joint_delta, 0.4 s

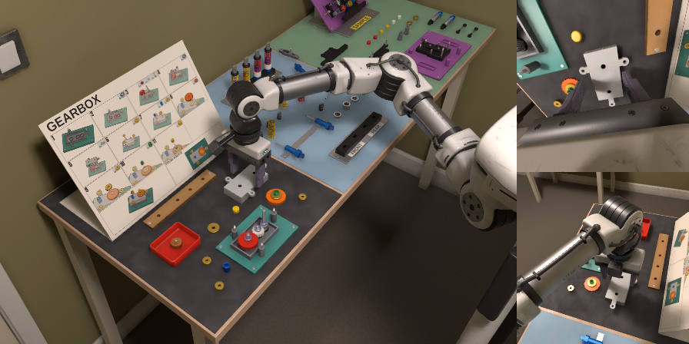R joints 19 102 -87 93 103 -92 -27, 709 260 48, -1 0 -100, 98 21 0, 67. Torso joints 513. Camera -7 815 952, 55 -45 -70, -64 -77 0

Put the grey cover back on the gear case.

R501493492496488505498500
